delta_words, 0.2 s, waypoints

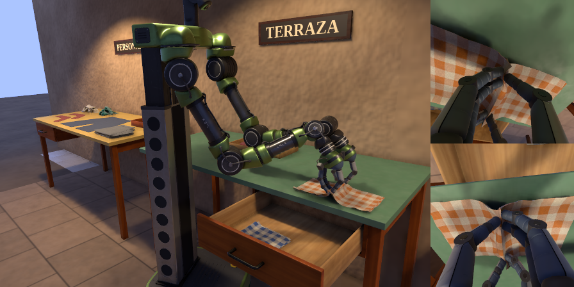R 430 512 1150, 4 100 1, -71 2 70, 0, tips 0 -11 146, 12 7 147, -12 5 147. L 509 512 1233, 1 100 -1, 88 -2 -48, 0, tips 0 12 145, 12 -5 146, -12 -5 147. Base. Camera 1355, -1 26 96, 100 4 0

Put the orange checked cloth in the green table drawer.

R left 1 up 34 near 1 tipnear 1 tipright 1t500522489i500484493m500482491 L right 1 up 35 tipnear 1 ccw 2 tipright 1t500481491i500514493m500518491 B500500500
